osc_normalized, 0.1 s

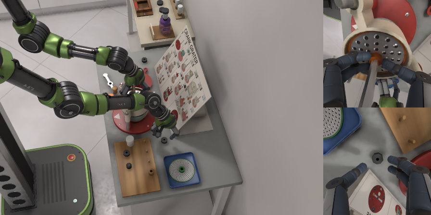R 629 -161 52, -1 0 -100, -87 49 1, 43, tips 0 -30 146, 12 30 147, -12 30 147. L 527 2 125, -6 -28 -96, 97 20 -12, 18, tips 0 17 129, 12 -19 131, -12 -18 131. Base. Camera 407 -1062 1570, 13 56 -82, 98 -20 2

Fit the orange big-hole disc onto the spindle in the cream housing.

[0.000, 0.000, -0.002, 0.000, 0.000, 0.000, 0.32, 0.000, 0.000, 0.000, 0.000, 0.000, 0.000, 0.000, 0.000, 0.000, -0.003, 0.001, 0.055, 0.000, 0.000, 0.000, 0.59, 0.000, 0.013, 0.001, 0.000, -0.012, 0.001, 0.000, -0.011, 0.000, 0.000, 0.000, 0.000]
